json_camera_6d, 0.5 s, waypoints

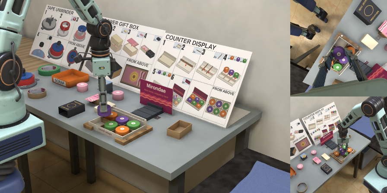R -153 24 1534, 1 92 40, -14 -40 91, 48. Base. Camera 739, 0 -92 -40
{"arm": {"position": [-0.153, 0.024, 1.534], "rotation": [-0.990, 0.062, -0.127, -0.141, -0.397, 0.907], "gripper": 0.048}, "base": [0.000, 0.000, 0.000]}

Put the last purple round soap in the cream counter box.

{"arm": {"position": [-0.173, 0.032, 1.552], "rotation": [-0.998, 0.030, -0.057, -0.064, -0.401, 0.914], "gripper": 0.038}, "base": [0.000, 0.000, 0.000]}
